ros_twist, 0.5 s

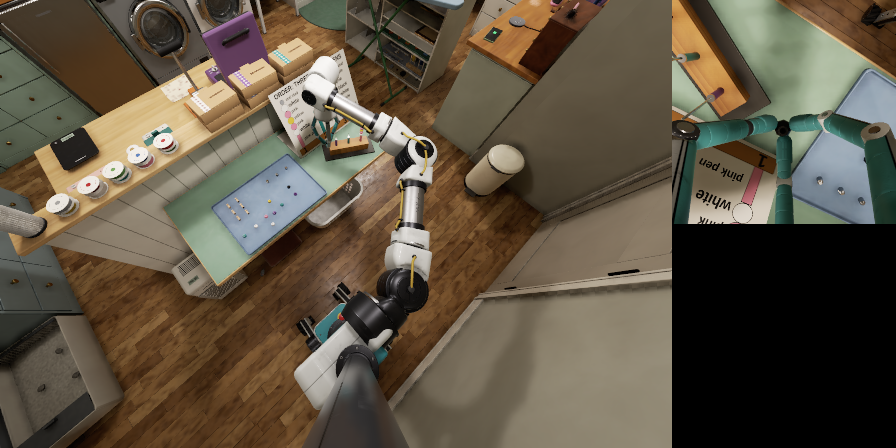R 653 -455 171, 0 1 -100, -2 100 1, 12, tips 0 -14 199, 11 6 198, -9 6 198. Base. Camera 129 -46 951, 27 -23 -93, -66 -75 0

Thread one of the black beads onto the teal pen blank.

twist: {linear: {x: 0.023, y: -0.192, z: 0.048}, angular: {x: 0.00, y: 0.00, z: 0.00}}
gripper: {position: 0.000}
thumb: {thumb_x: 0.000, thumb_y: 0.000, thumb_z: 0.000}
index: {index_x: 0.000, index_y: 0.000, index_z: 0.000}
middle: {middle_x: 0.000, middle_y: 0.000, middle_z: 0.000}
cmd_vel: {linear: {x: 0.000, y: 0.000}, angular: {z: 0.000}}
